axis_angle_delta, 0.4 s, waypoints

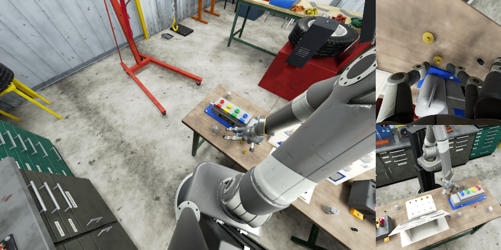R 424 -59 56, 15 0 -99, 0 100 0, 38, tips 0 -32 176, 30 124 157, 0 30 178, -30 125 157. Base. Camera 2 180 819, 46 17 -87, 35 -94 0

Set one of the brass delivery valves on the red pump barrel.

position: 0.2 0.0 -2.3; gripper: 3.4; thumb: 0.0 0.3 0.0; index: 0.0 0.0 0.0; middle: 0.0 -0.4 0.0; ring: 0.0 0.0 0.0
base: 0.0 0.0 0.0
